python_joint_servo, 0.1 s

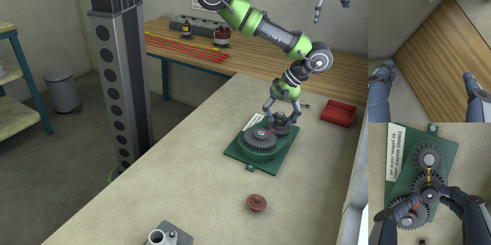R joints -1 39 29 -2 -103 -4, 602 -211 100, 8 0 -100, 99 9 8, 36, tips 0 -27 145, 12 26 146, -12 27 147. L joints 18 51 45 10 -110 15, 746 412 313, 39 12 -91, -76 -52 -39, 126, tips 0 75 145, 12 -74 147, -12 -74 147. Torso joints 816. Base. Camera 533 -1004 629, -26 76 -60, 94 33 0
right.servo_j([-0.025, 0.684, 0.511, -0.042, -1.806, -0.063])
right.gripper.move(0.036)
right.move_thumb(0.000, -0.027, 0.145)
right.move_index(0.012, 0.026, 0.146)
right.move_middle(-0.012, 0.027, 0.147)
left.servo_j([0.307, 0.889, 0.781, 0.182, -1.922, 0.270])
left.gripper.move(0.126)
left.move_thumb(0.000, 0.075, 0.145)
left.move_index(0.012, -0.074, 0.147)
left.move_middle(-0.012, -0.074, 0.147)
torso.move(0.816)
base.move(0.000, 0.000, 0.000)

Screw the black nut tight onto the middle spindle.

right.servo_j([-0.098, 0.687, 0.493, -0.395, -1.735, -0.578])
right.gripper.move(0.037)
right.move_index(0.012, 0.025, 0.146)
left.servo_j([0.307, 0.891, 0.778, 0.182, -1.921, 0.270])
